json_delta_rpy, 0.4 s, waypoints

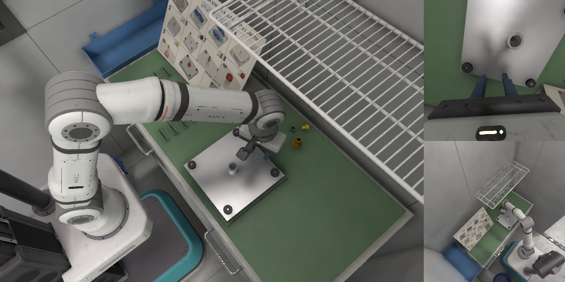R 532 -189 81, 0 1 -100, -36 93 1, 35. Base. Camera 262 -434 868, 21 41 -89, 80 -60 -9

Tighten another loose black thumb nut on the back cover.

{"arm": {"position": {"x": 0.4, "y": -46.0, "z": 0.4}, "rotation": {"roll": -0.6, "pitch": -0.2, "yaw": 53.2}}, "base": {"forward": 0.0, "left": 0.1, "turn_left": 0.0}}
